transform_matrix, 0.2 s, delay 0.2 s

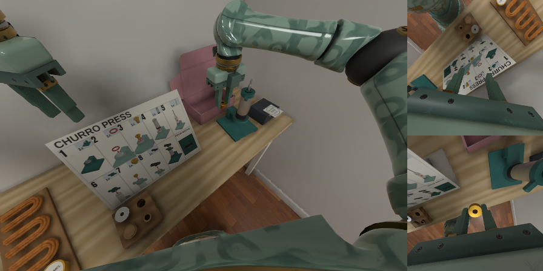R 511 -150 1071, -1 0 -100, 36 -93 -1, 29. L 388 220 1189, 0 0 -100, 40 92 0, 48. Base. Camera 141 -14 1368, 61 -11 -78, -18 -98 0
right matrix: 0.932 0.362 -0.015 0.511 0.362 -0.932 0.001 -0.150 -0.013 -0.006 -1.000 1.071; gripper: 0.029
left matrix: -0.918 0.397 -0.002 0.388 0.397 0.918 0.001 0.220 0.002 0.000 -1.000 1.189; gripper: 0.048
base: 0.000 0.000 0.000

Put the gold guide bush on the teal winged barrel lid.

right matrix: 0.932 0.361 -0.006 0.583 0.361 -0.932 -0.001 -0.236 -0.006 -0.001 -1.000 1.108; gripper: 0.021
left matrix: -0.918 0.397 -0.002 0.387 0.397 0.918 0.001 0.220 0.002 0.000 -1.000 1.190
